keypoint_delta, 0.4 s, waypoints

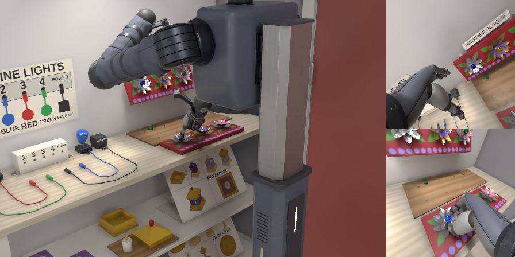R -59 629 1646, -46 88 8, 17 0 98, 8, tips 15 30 124, 15 60 126, 7 45 63, -10 43 56, -22 42 51. L -231 369 1681, 0 100 0, 69 0 -73, 96, tips 15 12 123, 21 -106 124, 4 -106 125, -13 -107 122, -28 -104 102. Base. Camera 683, -1 35 94, 100 2 0

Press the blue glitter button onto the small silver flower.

R501496499500501508498501493t502505499i501493498m500499504r500498503l501499503 L500500500 B500500500
